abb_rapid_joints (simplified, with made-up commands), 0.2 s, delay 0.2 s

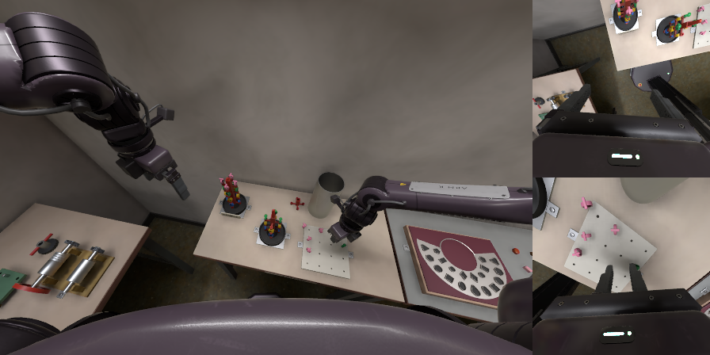R joints 88 60 -124 114 -56 -16 -68, 366 -273 97, 2 -1 -100, 45 -89 1, 29. L joints 152 49 -136 124 -75 33 124, 394 240 405, 0 0 -100, -50 -87 0, 110. Torso joints 852. Base. Camera 131 -2 757, 62 -1 -78, -2 -100 0
T_ROB_R: MoveAbsJ [87.9,60.3,-124.1,113.6,-56.4,-15.7,-67.6], v10, fine, tool0;
T_ROB_R: g_MoveTo 28.8;
T_ROB_L: MoveAbsJ [152.4,49.1,-136.1,124.4,-74.8,33.3,123.9], v10, fine, tool0;
T_ROB_L: g_MoveTo 110.0;
Set_torso [852.2];
Set_base [0.0,0.0,0.0];

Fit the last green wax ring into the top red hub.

T_ROB_R: MoveAbsJ [80.4,65.6,-122.0,107.3,-51.4,-15.1,-72.2], v150, fine, tool0;
T_ROB_L: MoveAbsJ [152.3,49.0,-136.2,124.3,-74.7,33.3,123.8], v10, fine, tool0;
Set_base [0.1,0.0,0.0];
